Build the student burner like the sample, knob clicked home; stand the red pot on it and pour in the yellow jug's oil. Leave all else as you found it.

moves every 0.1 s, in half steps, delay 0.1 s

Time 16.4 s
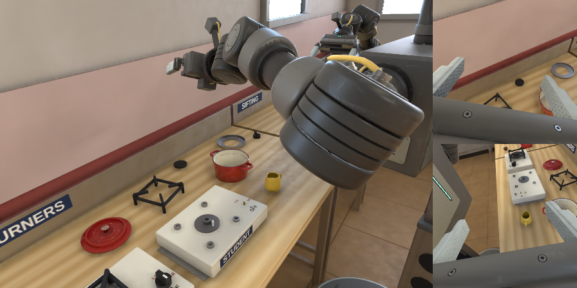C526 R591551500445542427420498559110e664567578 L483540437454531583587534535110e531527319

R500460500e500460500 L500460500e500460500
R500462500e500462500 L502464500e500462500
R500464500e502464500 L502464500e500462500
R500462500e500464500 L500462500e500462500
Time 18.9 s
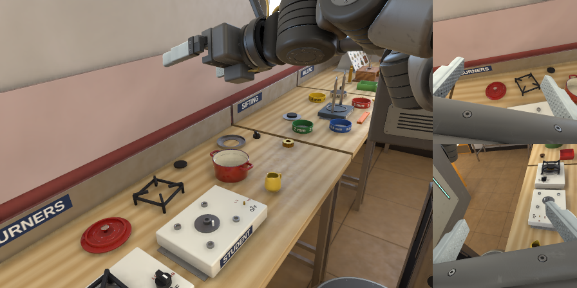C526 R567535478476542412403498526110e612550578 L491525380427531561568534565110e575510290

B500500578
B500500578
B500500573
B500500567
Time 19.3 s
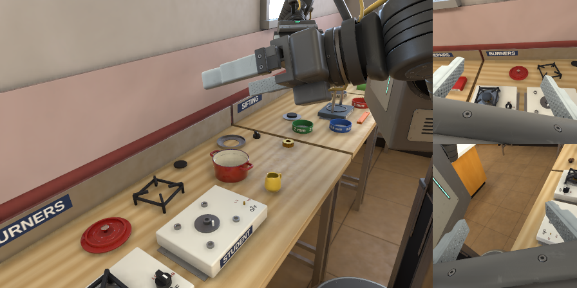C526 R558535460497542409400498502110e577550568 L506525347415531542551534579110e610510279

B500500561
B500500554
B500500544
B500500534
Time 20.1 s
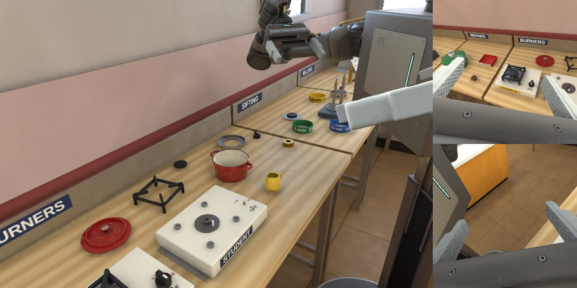C526 R553535441519542411402498478110e543550548 L530525318407531520531534589110e650510278

R501500502
hold
L500500500
hold
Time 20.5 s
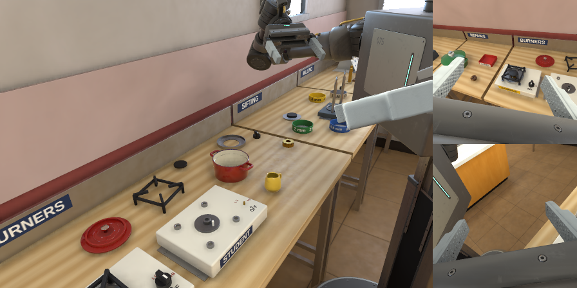C526 R553535441519542411402498478110e543550548 L529525319407531520531534589110e650510278

hold
R490506518500502500500
R476512540502506500500
R459524562506516501500
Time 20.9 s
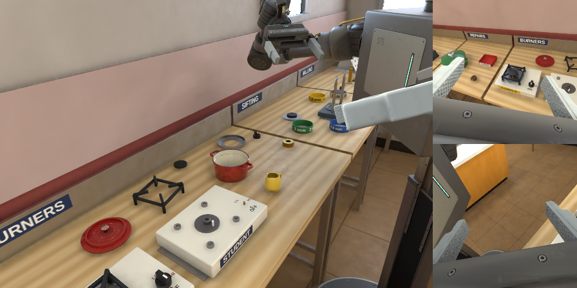C526 R551536443518542411402498480110e544550549 L529525318407531520531534589110e650510278

R445534575510528500500
R436546581512536501500
R436548579514538501487
R438552580515540499500
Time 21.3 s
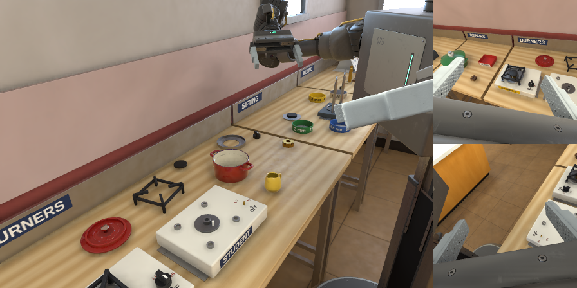C526 R540543458500548412400498498110e555551561 L529525319407531520531534589110e650510278

R440552578515540497475
R444556579513540497500e568484551
R446558582513540497489e567482547
R450560583514540495500
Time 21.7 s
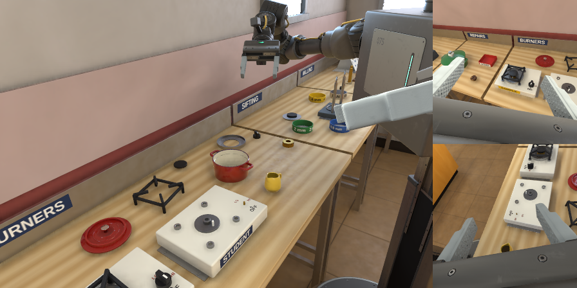C526 R528554474478556420403499526078e567550572 L529525319407531520531534589110e650510278

R454560582514540495488
R458564581514540493500
R460568581512540493488
R465568580512540493500
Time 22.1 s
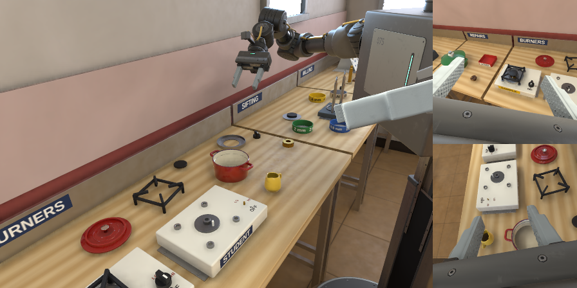C526 R519567490460564434414499551055e579550579 L529525319407531520531534589110e650510278

R469570581512540493488
R475572580511540490500
R479576579509540490489
R482578578509540490500
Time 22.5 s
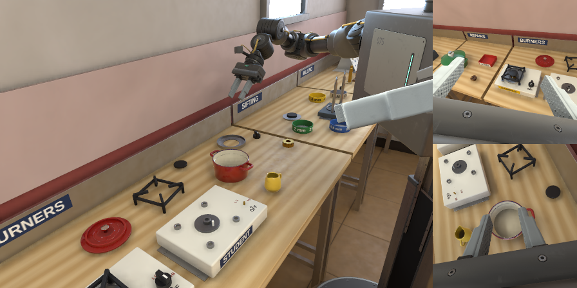C526 R513581507449571452431500573031e587551582 L529525319407531520531534589110e650510278

R487580575509540490500
R489582571509540488500
R494586570507540487500
R495588567505540487500
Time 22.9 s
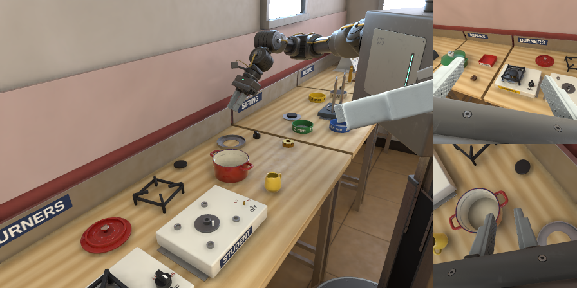C526 R510597521444577471454500589027e592553583 L529525319407531520531534589110e650510278

R499592564505540487500
R499592555505540487500
R503598548503540486500
R503602540503536488500
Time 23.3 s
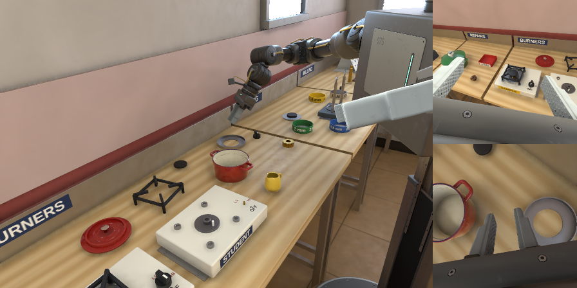C526 R510616534446583489480500598027e594558582 L529525319407531520531534589110e650510278

R503604530502532490500
R502588519501522494500
R502566509501510496500
R501534502
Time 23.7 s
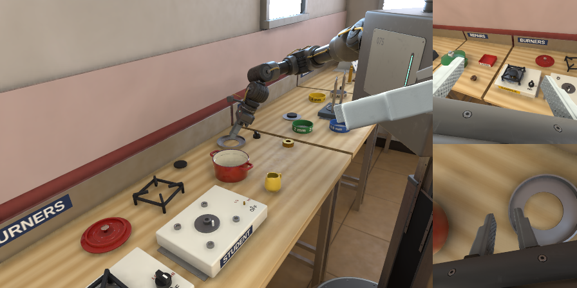C526 R510635539450587499499500600027e593567579 L529525319407531520531534589110e650510278

R502512500500500500500
R500500500
hold
hold
R496512499
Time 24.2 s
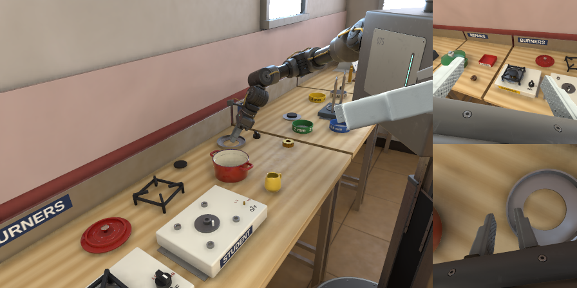C526 R510638539450587500499500600027e593569578 L529525319407531520531534589110e650510278

R494526501
R494540501
R496542501
R498534500
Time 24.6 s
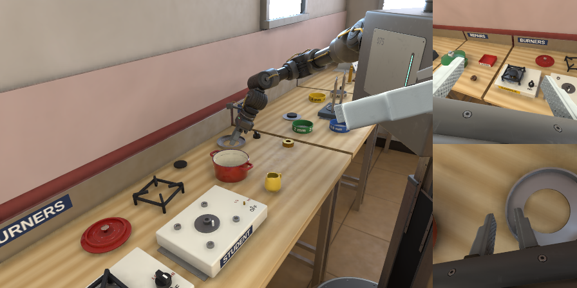C526 R509643539450587499499500600027e593571577 L529525319407531520531534589110e650510278

R500522500
R500510500
R500504500
hold
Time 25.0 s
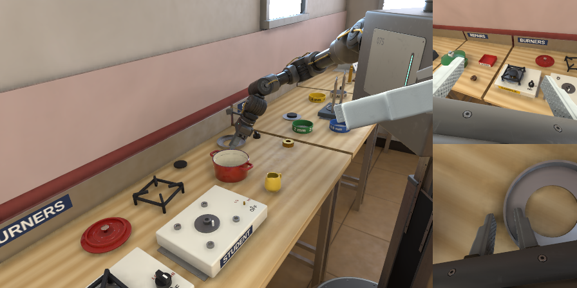C526 R509648539450587499499500600027e594574576 L529525319407531520531534589110e650510278

R500500500500500500473
hold
hold
hold
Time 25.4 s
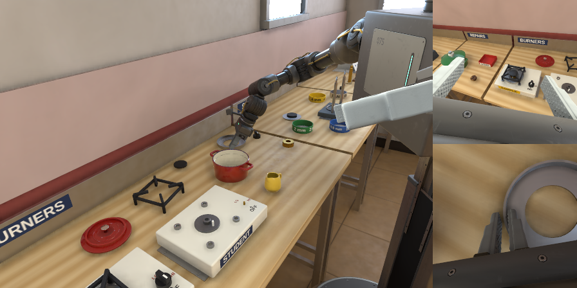C526 R509648539450587500499500600005e594574576 L529525319407531520531534589110e650510278

hold
hold
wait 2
R499478498
R498456491
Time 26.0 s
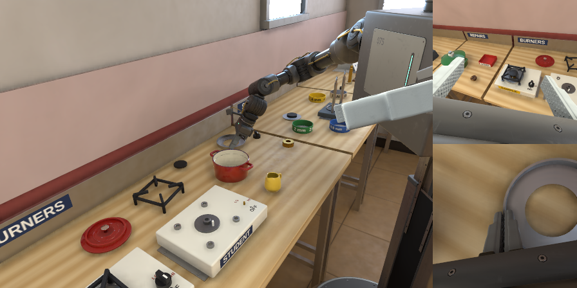C526 R509648539450587499499500600003e594574576 L529525319407531520531534589110e650510278

R495430468500496500500
R493418441500492500500
R492420414500486500500
R489436397500484500500e419494467
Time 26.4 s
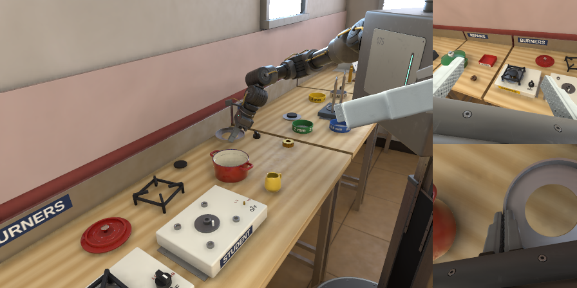C526 R508634531450587497496501600003e590571576 L529525319407531520531534589110e650510278

R488452386500484500500e405484459
R487460382500484500500e395472451
R487468380500484498500e390464445
R487472380500484498500e390458435
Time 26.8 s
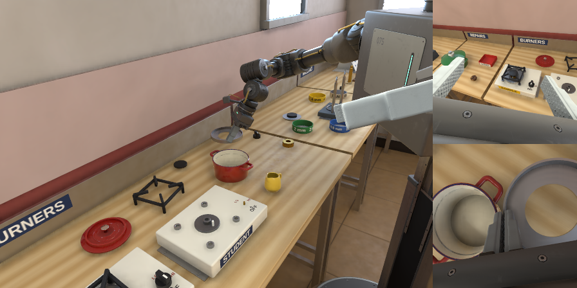C526 R506625509451587492485501599003e572568569 L529525319407531520531534589110e650510278

R487478380500486500500e394452428
R488482378500486500500e397448420
R488486378500484500500e406444412
R488486376500484500500e411440405
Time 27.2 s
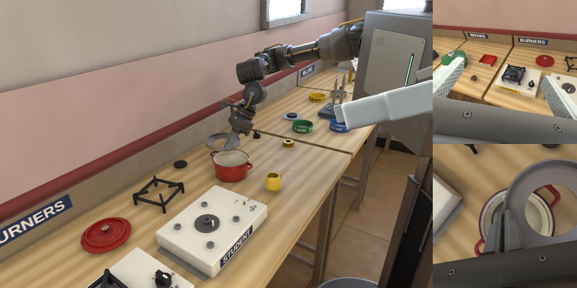C526 R503621484452587487475501597003e551559555 L529525319407531520531534589110e650510278

R488490376500484500500e419438397
R489492380500484500500e432448396
R488494378500484500500
R488496378500484500500
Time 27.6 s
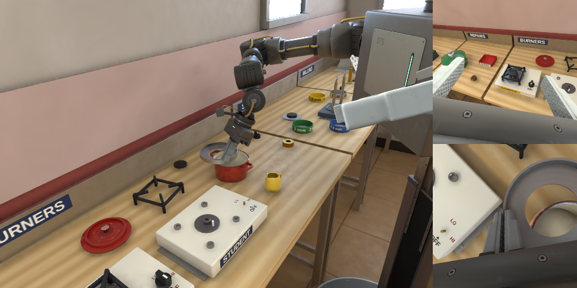C526 R501619460454587482464501593003e535548535 L529525319407531520531534589110e650510278

R490498378500486500500
R489502380500486500500
R490504378500486502500
R490506378500484502500
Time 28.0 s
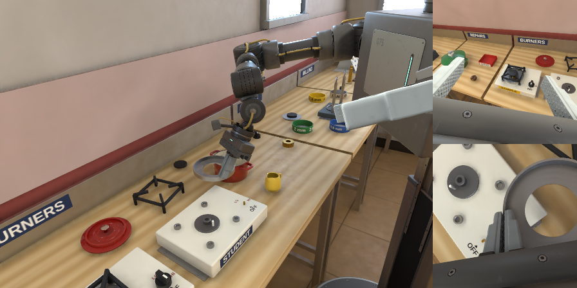C526 R498619435457587477455501589003e527548513 L529525319407531520531534589110e650510278

R490508376500484500500
R489512380500484500500
R489518382500486502500
R489526391500488502500
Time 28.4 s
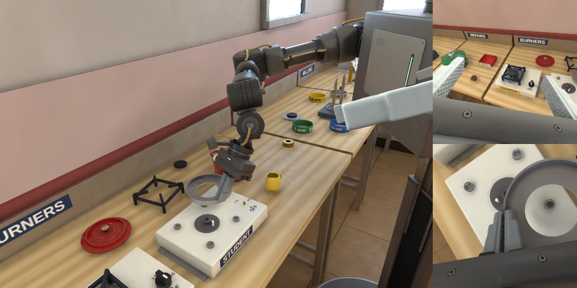C526 R496622410459587473445501584003e525550492 L529525319407531520531534589110e650510278

R492534420
R496536454
R498524483
hold
